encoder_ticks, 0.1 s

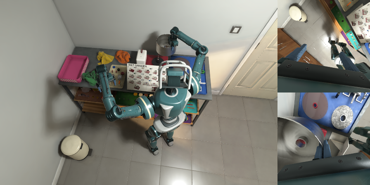R joints 112 52 -98 77 -78 105 119, 507 -358 356, -3 0 -100, -100 6 3, 2. L joints 15 135 9 99 139 -104 13, 295 393 518, 0 0 -100, 0 -100 0, 110. Torso joints 492. Base. Camera -458 485 1578, 48 -22 -85, -48 -88 -4
3328,2643,935,2924,1157,3238,3400,2,2219,3588,2148,3175,3633,863,2197,110,492,0,0,2048

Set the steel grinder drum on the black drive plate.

3303,2579,945,2903,1153,3207,3386,0,2222,3588,2147,3177,3633,862,2198,110,493,0,0,2048
